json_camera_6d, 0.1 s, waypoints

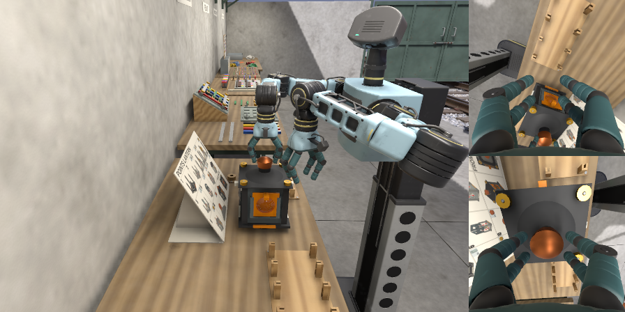R 108 5 1085, 2 92 39, 99 3 -10, 55, tips 18 -36 131, 19 35 131, -19 36 131, -19 -36 131. L 187 51 852, 1 92 39, -94 15 -32, 38, tips 19 27 131, 19 -27 131, -19 -26 131, -19 27 131. Base. Camera 676, 0 -92 -39
{"right": {"position": [0.108, 0.005, 1.085], "rotation": [0.102, -0.391, 0.915, 0.995, 0.026, -0.100], "gripper": 0.055, "thumb": [0.018, -0.036, 0.131], "index": [0.019, 0.035, 0.131], "middle": [-0.019, 0.036, 0.131], "ring": [-0.019, -0.036, 0.131]}, "left": {"position": [0.187, 0.051, 0.852], "rotation": [0.354, 0.363, -0.862, -0.935, 0.148, -0.322], "gripper": 0.038, "thumb": [0.019, 0.027, 0.131], "index": [0.019, -0.027, 0.131], "middle": [-0.019, -0.026, 0.131], "ring": [-0.019, 0.027, 0.131]}, "base": [0.000, 0.000, 0.000]}

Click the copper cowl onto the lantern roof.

{"right": {"position": [0.111, -0.038, 1.083], "rotation": [0.102, -0.392, 0.914, 0.995, 0.026, -0.100], "gripper": 0.056, "thumb": [0.018, -0.036, 0.131], "index": [0.019, 0.036, 0.131], "middle": [-0.019, 0.036, 0.131], "ring": [-0.019, -0.037, 0.131]}, "left": {"position": [0.187, 0.051, 0.852], "rotation": [0.344, 0.368, -0.864, -0.939, 0.144, -0.313], "gripper": 0.038, "thumb": [0.019, 0.028, 0.131], "index": [0.019, -0.027, 0.131], "middle": [-0.019, -0.026, 0.131], "ring": [-0.019, 0.027, 0.131]}, "base": [0.000, 0.000, -0.001]}
